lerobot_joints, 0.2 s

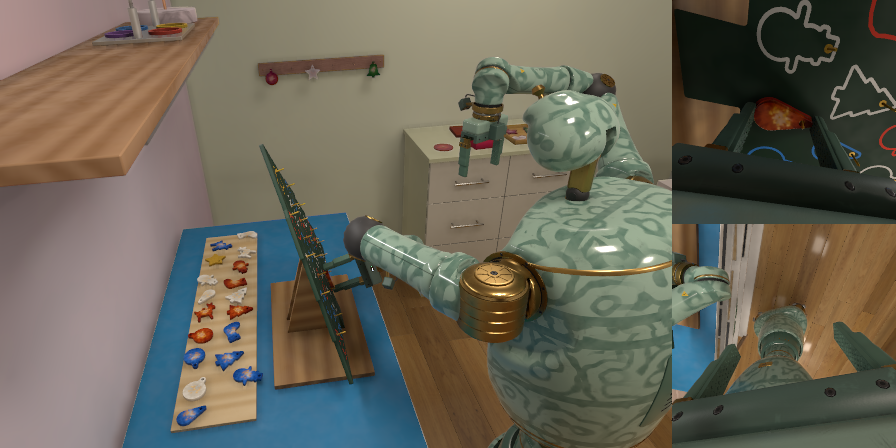R joints 141 39 -97 108 -94 120 -148, 399 -153 400, 1 2 -100, -4 -100 -2, 110. L joints 98 2 -126 79 108 -148 111, 582 179 124, 49 82 -29, 15 24 96, 65. Torso joints 279. Base. Camera -238 787 862, 69 -53 -49, -63 -78 -4
{"right_j1.pos": 141.4, "right_j2.pos": 39.1, "right_j3.pos": -96.6, "right_j4.pos": 108.3, "right_j5.pos": -94.1, "right_j6.pos": 120.0, "right_j7.pos": -148.4, "right_grip.pos": 100, "left_j1.pos": 97.9, "left_j2.pos": 1.9, "left_j3.pos": -126.0, "left_j4.pos": 78.7, "left_j5.pos": 108.3, "left_j6.pos": -147.6, "left_j7.pos": 110.8, "left_grip.pos": 59, "t1.pos": 279.1, "forward.pos": 0.0, "left.pos": 0.0, "turn_left.pos": 0.0}

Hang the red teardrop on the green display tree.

{"right_j1.pos": 141.4, "right_j2.pos": 39.1, "right_j3.pos": -96.6, "right_j4.pos": 108.3, "right_j5.pos": -94.2, "right_j6.pos": 120.0, "right_j7.pos": -148.4, "right_grip.pos": 100, "left_j1.pos": 97.8, "left_j2.pos": 1.8, "left_j3.pos": -126.0, "left_j4.pos": 78.6, "left_j5.pos": 108.4, "left_j6.pos": -147.6, "left_j7.pos": 110.7, "left_grip.pos": 68, "t1.pos": 279.2, "forward.pos": 0.0, "left.pos": 0.0, "turn_left.pos": 0.0}
